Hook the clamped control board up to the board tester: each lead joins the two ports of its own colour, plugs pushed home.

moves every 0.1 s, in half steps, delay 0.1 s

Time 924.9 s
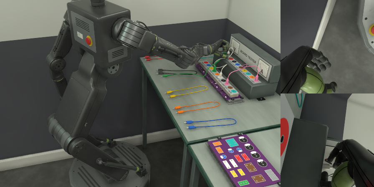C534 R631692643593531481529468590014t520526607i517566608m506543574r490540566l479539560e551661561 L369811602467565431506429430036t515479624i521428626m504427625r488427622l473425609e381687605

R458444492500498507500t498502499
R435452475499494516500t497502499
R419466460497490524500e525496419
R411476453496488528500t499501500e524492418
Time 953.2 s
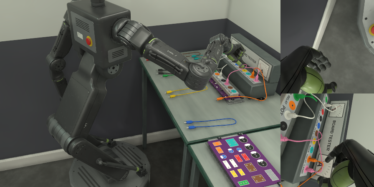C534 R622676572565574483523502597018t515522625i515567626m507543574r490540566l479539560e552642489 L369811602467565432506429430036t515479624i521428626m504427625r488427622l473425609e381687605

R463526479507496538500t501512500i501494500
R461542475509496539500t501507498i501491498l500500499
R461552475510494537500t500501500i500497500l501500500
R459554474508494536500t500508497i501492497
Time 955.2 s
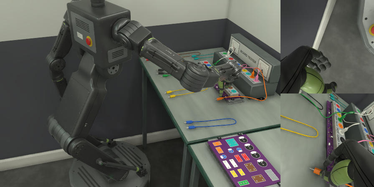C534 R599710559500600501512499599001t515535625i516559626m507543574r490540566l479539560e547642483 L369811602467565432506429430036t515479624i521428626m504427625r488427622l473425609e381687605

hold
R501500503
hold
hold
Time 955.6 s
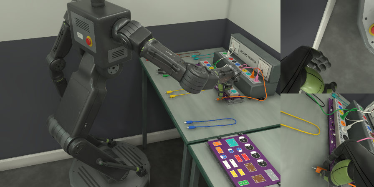C534 R599713559500600501512499599001t515535625i516559626m507543574r490540566l479539560e548644484 L369811602467565432506429430036t515479624i521428626m504427625r488427622l473425609e381687605

hold
hold
hold
hold
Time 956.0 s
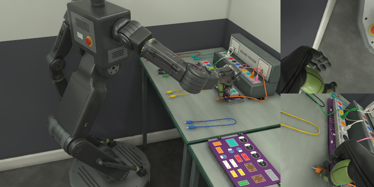C534 R599713559500600501513499599001t515535625i516559626m507543574r490540566l479539560e548644484 L369811602467565432506429430036t515479624i521428626m504427625r488427622l473425609e381687605

R500500504t500501499
R500504504
R501510503
R499512502
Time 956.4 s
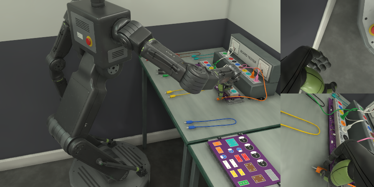C534 R599714559500600501513499599001t515535624i516559626m507543574r490540566l479539560e548645485 L369811602467565432506429430036t515479624i521428626m504427625r488427622l473425609e381687605

R501498503
hold
Rt500500501
hold
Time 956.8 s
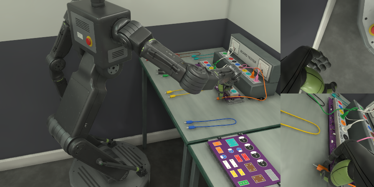C534 R599714559500600501513499599001t515535624i516559626m507543574r490540566l479539560e548645485 L369811602467565432506429430036t515479624i521428626m504427625r488427622l473425609e381687605

hold
R499498502
hold
R499500502
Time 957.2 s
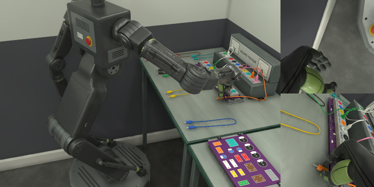C534 R599714559500600501512499599001t515535625i516559626m507543574r490540566l479539560e548645485 L369811602467565432506429430036t515479624i521428626m504427625r488427622l473425609e381687605

hold
R500502504497500501500
hold
hold
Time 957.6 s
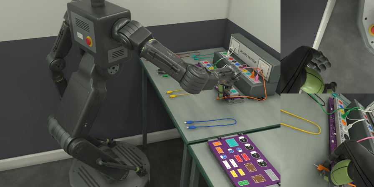C534 R599714559500600500512500599001t515535625i516559626m507543574r490540566l479539560e548645485 L369811602467565432506429430036t515479624i521428626m504427625r488427622l473425609e381687605

R499498502
hold
hold
hold
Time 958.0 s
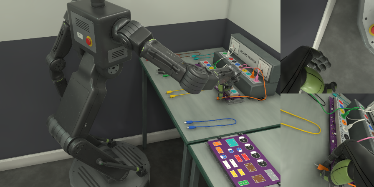C534 R599714559500600500512500599001t515535625i516559626m507543574r490540566l479539560e548645485 L369811602467565432506429430036t515479624i521428626m504427625r488427622l473425609e381687605

R491500499
R482502495
R474504493
R471504493
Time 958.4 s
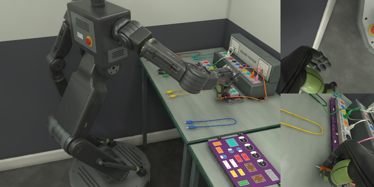C534 R596715558500600500513500599001t515535625i516559626m507543574r490540566l479539560e547643483 L369811602467565432506429430036t515479624i521428626m504427625r488427622l473425609e381687605

R471504493
R471504493
R471504493
R470504495
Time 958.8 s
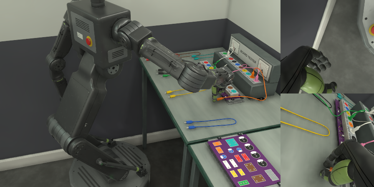C534 R589716556500600500513500599001t515535625i516559626m507543574r490540566l479539560e545639479 L369811602467565432506429430036t515479624i521428626m504427625r488427622l473425609e381687605

R471504493
R471504493
R471504493
R471506493500500500500
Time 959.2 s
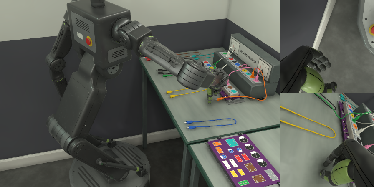C534 R583717554500600500513500599001t515535625i516559626m507543574r490540566l479539560e544634476 L369811602467565432506429430036t515479624i521428626m504427625r488427622l473425609e381687605

R482506495
Rt501499500
R497506501
hold
R501500503500500500500t501499500
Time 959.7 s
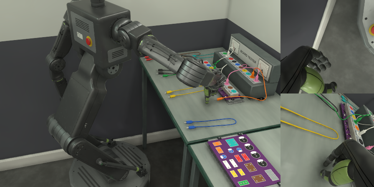C534 R581717553501600501513499599001t515535624i516558625m507543574r490540566l479539560e543632476 L369811602467565432506429430036t515479624i521428626m504427625r488427622l473425609e381687605

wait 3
Rt500498500i500503500
Rt500490500i499510500
Rt500488500i499512500
Rt500489500i499511500
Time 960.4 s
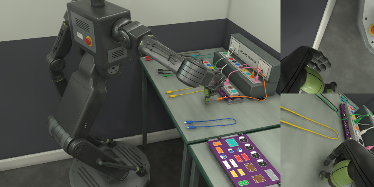C534 R581717553501600501513499599008t515530624i515563625m507543574r490540566l479539560e543632476 L369811602467565432506429430036t515479624i521428626m504427625r488427622l473425609e381687605

Rt500493499i500507499
hold
Rt500505499i500498499
Rt501522495i502481496m500500498r500500498l500501498
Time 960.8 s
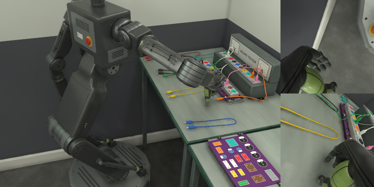C534 R581717553501600501513499599020t515522623i515572624m507543574r490540566l479539560e543632476 L369811602467565432506429430036t515479624i521428626m504427625r488427622l473425609e381687605

Rt500503501i500498501m499500500r500500501l500501500
Rt500497502i500501502r500500501l500500501
Rt501508498i501493498m500500499r500500499l500500499
Rt503527490i504475490m500500497r500500497l500500497
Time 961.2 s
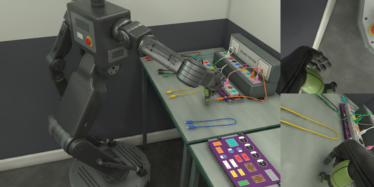C534 R581717553501600501513499599008t515530624i516564624m506543574r490540566l479539559e543632476 L369811602467565432506429430036t515479624i521428626m504427625r488427622l473425609e381687605

Rt500496501i499503501m500500499r500500499l500500499
R499490502m500500502r500500502l500500502
R497478501499498502500r500500502l500500502
R499462502i499505501
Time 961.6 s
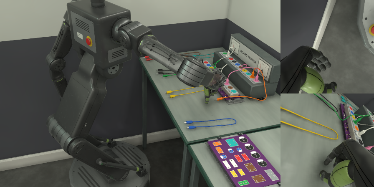C534 R581715553500600500513500599011t515528624i515565625m506543574r490540566l479539559e543630475 L369811602467565432506429430036t515479624i521428626m504427625r488427622l473425609e381687605

R501448503
R501444503
R498450503
R501468503
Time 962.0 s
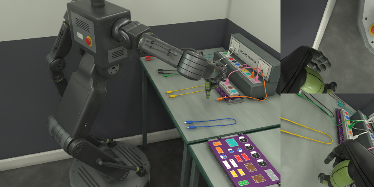C534 R581704553500600500512500599014t515526625i515567625m506543574r490540566l479539559e543622474 L369811602467565432506429430036t515479624i521428626m504427625r488427622l473425609e381687605

R501488503
hold
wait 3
Rt499498501i499504501
Rt499488502i499515502
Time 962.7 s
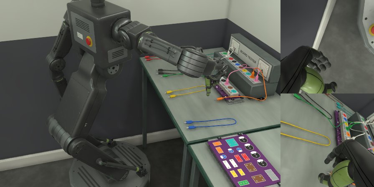C534 R581703553500600500512500599014t515526625i515567626m506543574r490540566l479539559e543621474 L369811602467565432506429430036t515479624i521428626m504427625r488427622l473425609e381687605

Rt499475501i499527501
Rt500468498i500532497
Rt501473497i501523496
hold
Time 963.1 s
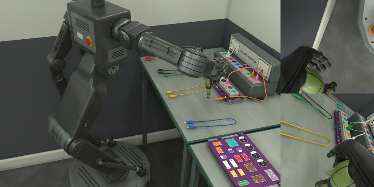C534 R581703553500600500512500599058t514498625i514598626m506543574r490540566l479539559e543621474 L369811602467565432506429430036t515479624i521428626m504427625r488427622l473425609e381687605

hold
hold
hold
Rt500515501i500485501
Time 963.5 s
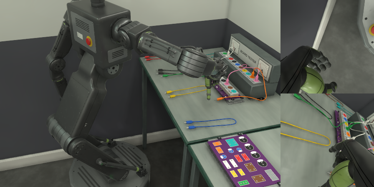C534 R581703553500600500512500599071t515488623i515605624m506543574r490540566l479539559e543621474 L369811602467565432506429430036t515479624i521428626m504427625r488427622l473425609e381687605

Rt500516501i500483499
Rt500514498i500486495
Rt500509493i501486483
Rt501511485i501489485
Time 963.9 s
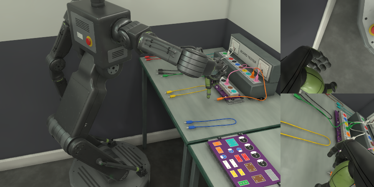C534 R581703553500600500512500599042t515506622i516583618m506543574r490540566l479539559e543621474 L369811602467565432506429430036t515479624i521428626m504427625r488427622l473425609e381687605

Rt500510485i501490489
Rt501511489i501491497
Rt501511495i501495499
Rt501509498i500495500
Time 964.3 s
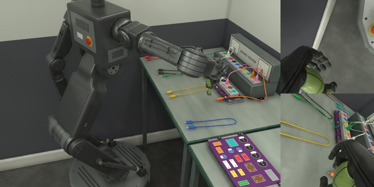C534 R581703553500600500512500599022t517520607i517571607m506543574r490540566l479539559e543621474 L369811602467565432506429430036t515479624i521428626m504427625r488427622l473425609e381687605

Rt500507500i500495501
Rt500500499i501495498m500500499r500500499
Rt500497500i501498500m500500501r500501500
Rt500501500i500499500m500500501r500500501
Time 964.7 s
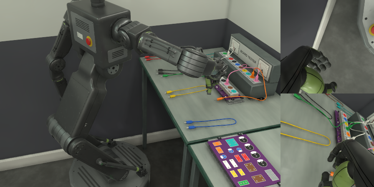C534 R581703553500600500512500599015t517524606i518566607m506543574r490540566l479539559e543621474 L369811602467565432506429430036t515479624i521428626m504427625r488427622l473425609e381687605

Rr500500501
Ri500498500
Rt501510497i502490496m500500497r500500498l500500499
Rt501501500i500501500m500500499r500500499l501500500
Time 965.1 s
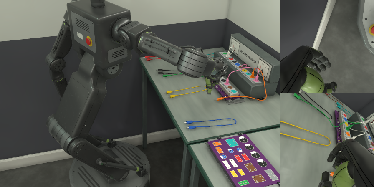C534 R581703553500600500512500599009t517529606i518563607m506543574r490540566l478539559e543621474 L369811602467565432506429430036t515479624i521428626m504427625r488427622l473425609e381687605

Ri499503501
Rr500500501l500500501
Rm500500501
hold
R505498503
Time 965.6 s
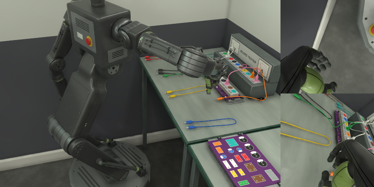C534 R581703553500600500512500599012t518528606i517566608m506543574r490540566l478539560e543621474 L369811602467565432506429430036t515479624i521428626m504427625r488427622l473425609e381687605

R517496506499500502500
R531494508498500506500
R544494509501500510500
R556498509502500511500
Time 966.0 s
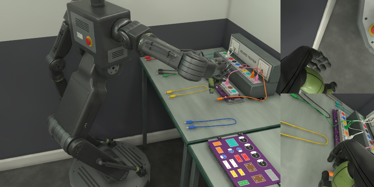C534 R587702554496600500512500599012t518528606i517566608m506543574r490540566l478539560e544628476 L369811602467565432506429430036t515479624i521428626m504427625r488427622l473425609e381687605

R566508511501498513500
R565520513499498513500
R558528513500498512500
R543534511499498509500
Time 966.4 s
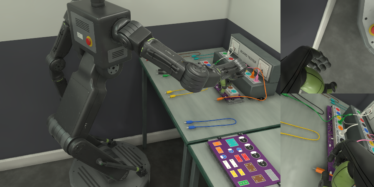C534 R600706556486599501510500599012t518528606i517566608m506543574r490540566l478539560e549645487 L369811602467565432506429430036t515479624i521428626m504427625r488427622l473425609e381687605

R525534506500500504500
R512526503
hold
R500502500500500500500
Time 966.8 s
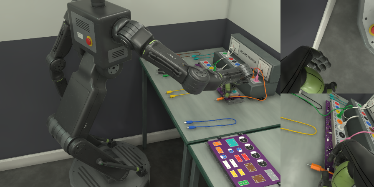C534 R603711557484599501510500599012t518528606i517566608m506543574r490540566l478539560e551650492 L369811602467565432506429430036t515479624i521428626m504427625r488427622l473425609e381687605

R499498502
hold
R499498502499500494500
R496496502498500485500
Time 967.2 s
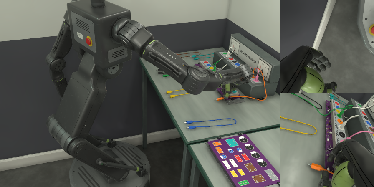C534 R603711557485599501510500599012t518528606i517566608m506543574r490540566l478539560e550650492 L369811602467565432506429430036t515479624i521428626m504427625r488427622l473425609e381687605

R493494503497498475500
R492494505496498469500
R491494506497498467500
R491496506497498467500
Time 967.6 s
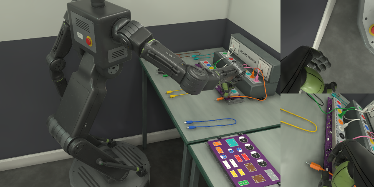C534 R603711557507600499509501600012t518528606i517566608m506543574r490540566l478539560e547645484 L369811602467565432506429430036t515479624i521428626m504427625r488427622l473425609e381687605

R491500506498498470500
R492510505500498478500
R495518504500498488500
R496522502
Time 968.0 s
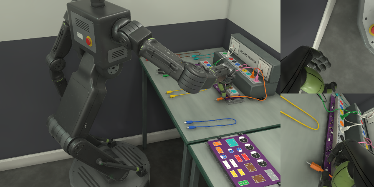C534 R602713558523597498508500600012t518528606i517566608m506543574r490540566l478539560e545642481 L369811602467565432506429430036t515479624i521428626m504427625r488427622l473425609e381687605

R498518503498500499500
hold
R501500503
hold
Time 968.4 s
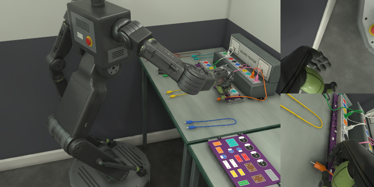C534 R602715558523597498508501600012t518528606i517566608m506543574r490540566l478539560e545643481 L369811602467565432506429430036t515479624i521428626m504427625r488427622l473425609e381687605

hold
R499500502
R499506502
R501510503
R501512503
R501510503
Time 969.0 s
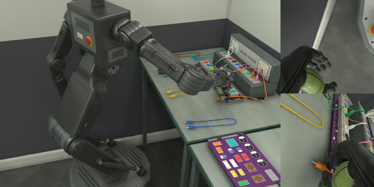C534 R602717558523597498508501600012t518528606i517566608m506543574r490540566l478539560e545644482 L369811602467565432506429430036t515479624i521428626m504427625r488427622l473425609e381687605

R499510502
R499510502
R499510502
R501498503
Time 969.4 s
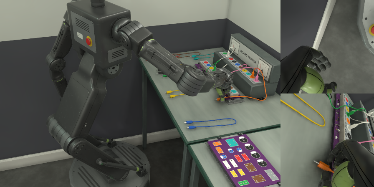C534 R601719558524597498508500600011t518528606i517565607m506543574r490540566l478539560e545645482 L369811602467565432506429430036t515479624i521428626m504427625r488427622l473425609e381687605

hold
hold
hold
hold
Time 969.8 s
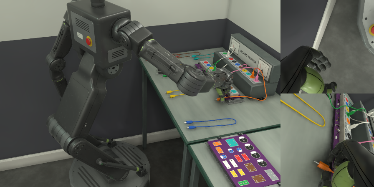C534 R601718558524597498508500600012t518528606i517566608m506543574r490540566l478539560e545645482 L369811602467565432506429430036t515479624i521428626m504427625r488427622l473425609e381687605

hold
R501486503
R501472503
R501456503501500503500
R499448502502500508500
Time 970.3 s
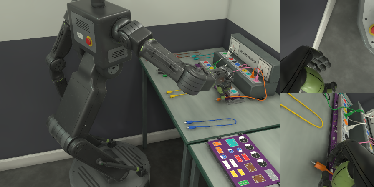C534 R601713558523597498508500600012t518528606i517566608m506543574r490540566l478539560e545642481 L369811602467565432506429430036t515479624i521428626m504427625r488427622l473425609e381687605

R499448502501500510500
R499460502501500510500
R500476504
R501492503
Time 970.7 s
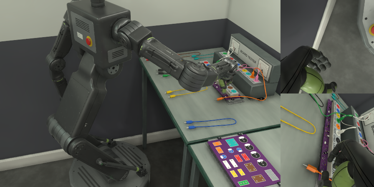C534 R601705558517599499508500600012t518528606i517566608m506543574r490540566l478539560e546639480 L369811602467565432506429430036t515479624i521428626m504427625r488427622l473425609e381687605

hold
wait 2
Rt500497504i499504506
Rt500487514i497516515
Rt499473517i498530516
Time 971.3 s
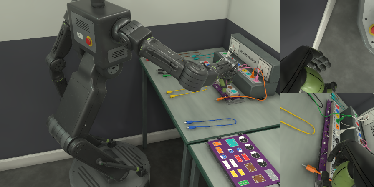C534 R601705558517599499508500600019t518524612i516572616m506543574r490540566l478539560e546639480 L369811602467565432506429430036t515479624i521428626m504427625r488427622l473425609e381687605

Rt498466511i500533508
Rt498474503i501521501
Rt498486499i500509498
hold
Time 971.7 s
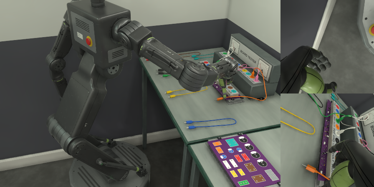C534 R601705558517599499508500600070t516490623i515605624m506543574r490540566l478539560e546639480 L369811602467565432506429430036t515479624i521428626m504427625r488427622l473425609e381687605

hold
Rt500503501i500498501
Rt500517501i500488500
Ri500489500
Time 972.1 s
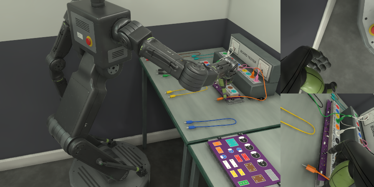C534 R601705558517599499508500600062t515494624i515598626m506543574r490540566l478539560e546639480 L369811602467565432506429430036t515479624i521428626m504427625r488427622l473425609e381687605

Rt500513500i500490499
Rt500512500i500489500
Rt500514500i500487500
Rt500514500i500487500
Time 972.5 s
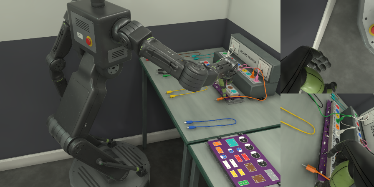C534 R601705558517599499508500600035t515512624i515581625m506543574r490540566l478539560e546639480 L369811602467565432506429430036t515479624i521428626m504427625r488427622l473425609e381687605

Rt500511500i500488500
Rt500508500i500488500
Rt500508500i500488500
Rt500509500i501488500
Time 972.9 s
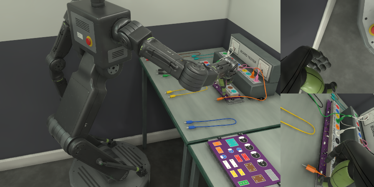C534 R601705558517599499508500600015t515525624i515566626m506543574r490540566l478539560e546639480 L369811602467565432506429430036t515479624i521428626m504427625r488427622l473425609e381687605

Rt500510500i500494500
Rt500502499i500497499
Rt501513496i502485495m500500498r500500498l501500499
Rt500502500i500499500m500501500r499500500l501500500
